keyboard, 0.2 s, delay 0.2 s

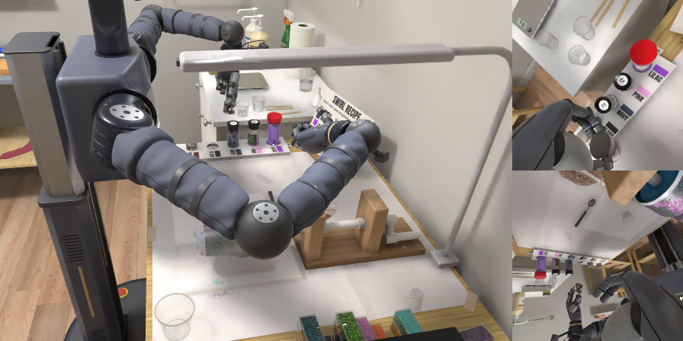R 151 489 948, -14 -12 98, -60 80 1, 56, tips 15 12 124, 23 82 125, 6 82 125, -10 40 66, -21 39 60. L -66 604 1299, -10 81 -58, 2 -58 -81, 32, tips 16 -22 124, 24 -70 125, 6 -69 125, -10 -43 56, -22 -42 51. Base. Camera 811, 2 56 83, 100 -3 0

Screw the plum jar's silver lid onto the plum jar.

L> a12 f28 w8 i7 q9 j1 x14 thumb -1 0 1
